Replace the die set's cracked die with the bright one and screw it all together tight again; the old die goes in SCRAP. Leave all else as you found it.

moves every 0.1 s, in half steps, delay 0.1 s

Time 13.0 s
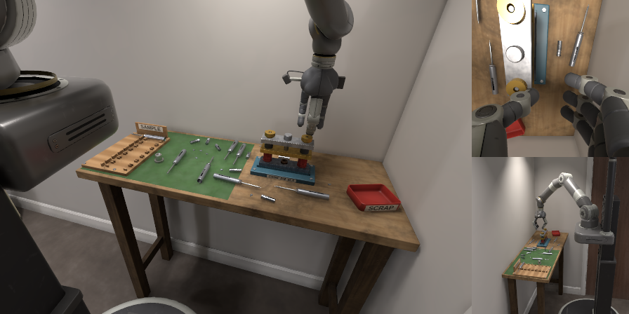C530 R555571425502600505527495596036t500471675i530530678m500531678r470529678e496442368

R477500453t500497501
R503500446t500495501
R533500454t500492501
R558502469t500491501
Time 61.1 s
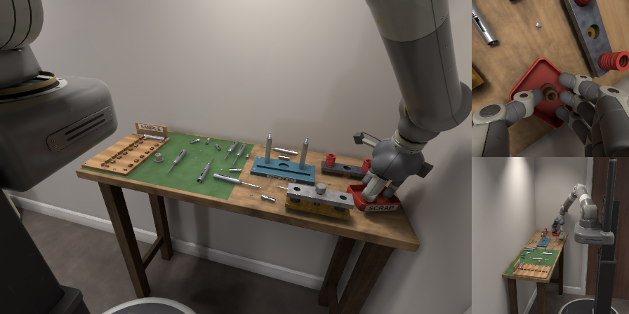C530 R597599380507595530572474564028t500474675i530523678m500526678r470522678e519472333

R498496502
R496482502
R488462505500498500500i500501500
R465444510498496500500
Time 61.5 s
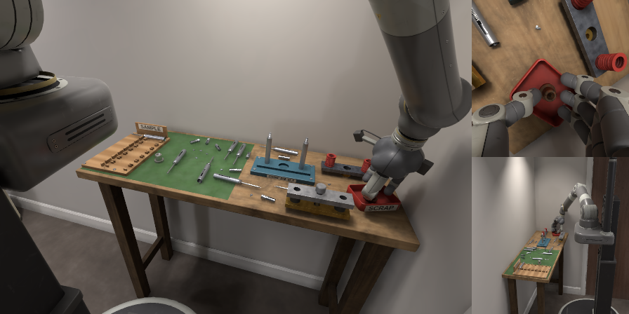C530 R595593381507595530572474565029t500473675i530524678m500526679r470525678e518468333

R441436517496494500500
R421442524496492500500
R411454527496492500500t500495500i500504500m500503499r500505500
R405464527496490502500
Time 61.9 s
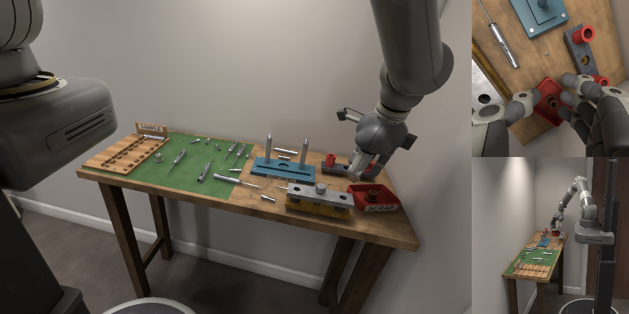C530 R577582386506596528568476569032t500472675i530526678m500527678r470527678e510449334

R404470529494490502500i500504500m500503500
R402476532494490502500r500501500e461444516
R402480530496490502500
R401484528496490500500
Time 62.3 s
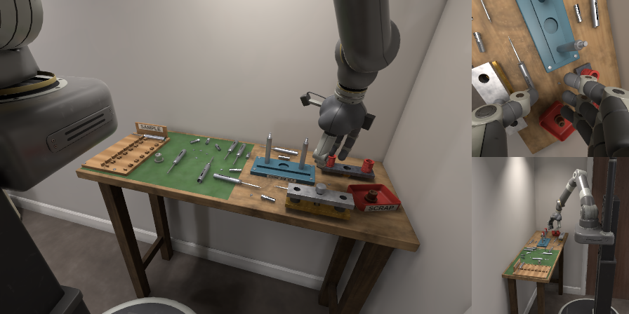C530 R558577391504597525563478574037t500469675i530529678m500529678r470529678e501436337

R400486530494490500500
R398490532494488502500
R400492532494490502500
R402494530496490500500
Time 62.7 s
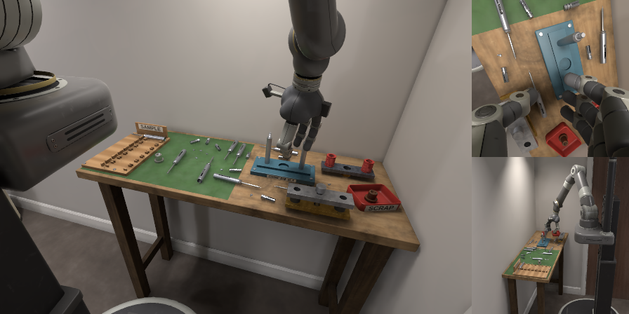C530 R536575398502598521557481580037t500469675i530529678m500529678r470529678e492427345

R402496530496490500500
R400498530494490500500
R400498530494490500500
R400500530496490500500
